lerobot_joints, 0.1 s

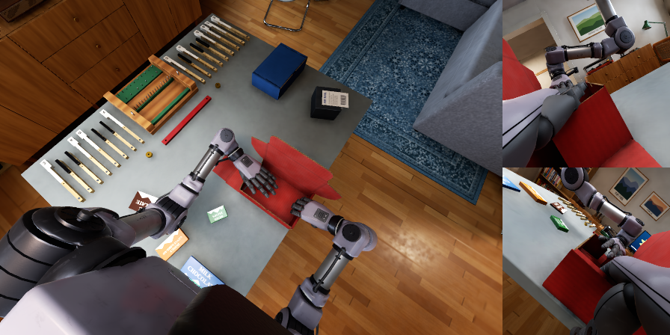R joints -4 -3 114 49 -102 -78, 353 -99 780, 5 24 -97, -2 97 24, 38, tips 15 21 124, 23 74 125, 5 73 125, -13 73 121, -34 74 109. L joints 5 7 93 76 -106 -77, 351 113 768, -24 -47 -85, 7 87 -50, 29, tips 54 -104 74, 30 -143 97, 5 -153 102, -20 -145 97, -44 -121 88. Torso joints 598. Base. Camera 204 29 1523, 26 17 -95, 55 -84 0
{"right_j1.pos": -4.4, "right_j2.pos": -3.3, "right_j3.pos": 114.1, "right_j4.pos": 49.2, "right_j5.pos": -101.9, "right_j6.pos": -78.2, "right_grip.pos": 39, "right_thumb_x.pos": 14.5, "right_thumb_y.pos": 21.1, "right_thumb_z.pos": 124.3, "right_index_x.pos": 23.0, "right_index_y.pos": 74.5, "right_index_z.pos": 125.1, "right_middle_x.pos": 5.0, "right_middle_y.pos": 72.9, "right_middle_z.pos": 125.2, "right_ring_x.pos": -13.1, "right_ring_y.pos": 72.9, "right_ring_z.pos": 121.2, "right_little_x.pos": -33.7, "right_little_y.pos": 74.0, "right_little_z.pos": 109.3, "left_j1.pos": 5.1, "left_j2.pos": 7.4, "left_j3.pos": 93.0, "left_j4.pos": 76.4, "left_j5.pos": -106.2, "left_j6.pos": -76.8, "left_grip.pos": 30, "left_thumb_x.pos": 54.3, "left_thumb_y.pos": -104.2, "left_thumb_z.pos": 74.1, "left_index_x.pos": 30.3, "left_index_y.pos": -143.4, "left_index_z.pos": 97.2, "left_middle_x.pos": 5.0, "left_middle_y.pos": -153.0, "left_middle_z.pos": 102.2, "left_ring_x.pos": -20.1, "left_ring_y.pos": -144.7, "left_ring_z.pos": 97.3, "left_little_x.pos": -43.9, "left_little_y.pos": -120.5, "left_little_z.pos": 87.5, "t1.pos": 598.1, "forward.pos": 0.0, "left.pos": 0.0, "turn_left.pos": 0.0}

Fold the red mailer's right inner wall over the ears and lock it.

{"right_j1.pos": -4.4, "right_j2.pos": -3.3, "right_j3.pos": 114.1, "right_j4.pos": 49.2, "right_j5.pos": -102.0, "right_j6.pos": -78.1, "right_grip.pos": 39, "right_thumb_x.pos": 14.6, "right_thumb_y.pos": 21.2, "right_thumb_z.pos": 124.3, "right_index_x.pos": 23.2, "right_index_y.pos": 73.9, "right_index_z.pos": 125.1, "right_middle_x.pos": 5.0, "right_middle_y.pos": 72.8, "right_middle_z.pos": 124.9, "right_ring_x.pos": -13.4, "right_ring_y.pos": 73.4, "right_ring_z.pos": 121.2, "right_little_x.pos": -34.1, "right_little_y.pos": 73.7, "right_little_z.pos": 109.3, "left_j1.pos": 5.3, "left_j2.pos": 7.3, "left_j3.pos": 91.6, "left_j4.pos": 76.7, "left_j5.pos": -106.2, "left_j6.pos": -77.1, "left_grip.pos": 30, "left_thumb_x.pos": 52.3, "left_thumb_y.pos": -104.2, "left_thumb_z.pos": 74.1, "left_index_x.pos": 30.2, "left_index_y.pos": -143.6, "left_index_z.pos": 97.4, "left_middle_x.pos": 5.0, "left_middle_y.pos": -153.0, "left_middle_z.pos": 102.2, "left_ring_x.pos": -19.8, "left_ring_y.pos": -144.9, "left_ring_z.pos": 97.2, "left_little_x.pos": -43.9, "left_little_y.pos": -123.3, "left_little_z.pos": 82.8, "t1.pos": 597.7, "forward.pos": 0.0, "left.pos": 0.0, "turn_left.pos": 0.0}
